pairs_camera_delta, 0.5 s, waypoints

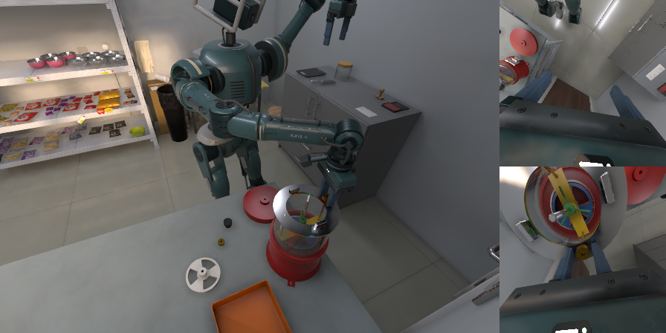R 223 87 662, -1 75 66, -21 -65 74, 33. L 322 -483 870, -2 75 66, 70 -47 54, 110. Base. Camera 775, 1 -75 -66

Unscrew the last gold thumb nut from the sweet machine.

R: position x=+0 y=-1 z=-1 rotation rx=-0.5 ry=+44.7 rz=+39.4 | L: position x=+0 y=+0 z=+0 | base forward=+0 left=+0 turn_left=+0.0
